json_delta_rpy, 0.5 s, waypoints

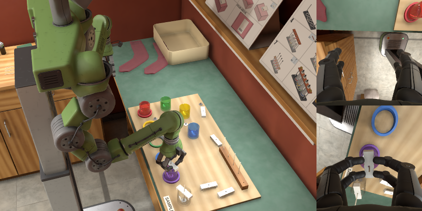R 350 -182 93, 0 0 -100, 91 41 0, 17, tips 19 -17 130, 18 16 130, -18 16 130, -18 -17 130. L 216 455 205, 0 0 -100, 0 -100 0, 126, tips 18 74 147, 18 -74 147, -18 -74 147, -18 74 147. Base. Camera 15 -1151 1301, 21 73 -65, 96 -29 -2

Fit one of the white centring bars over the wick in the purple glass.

{"right": {"position": {"x": -0.3, "y": -0.4, "z": -18.7}, "rotation": {"roll": 0.1, "pitch": -0.3, "yaw": 0.4}, "grip": 0.14, "thumb": {"thumb_x": 0.0, "thumb_y": -1.5, "thumb_z": 0.0}, "index": {"index_x": 0.0, "index_y": 1.0, "index_z": 0.0}, "middle": {"middle_x": 0.0, "middle_y": 1.0, "middle_z": 0.0}, "ring": {"ring_x": 0.0, "ring_y": -1.0, "ring_z": 0.0}}, "left": {"position": {"x": -0.1, "y": 0.0, "z": 0.1}}, "base": {"forward": -0.5, "left": -0.1, "turn_left": 0.0}}
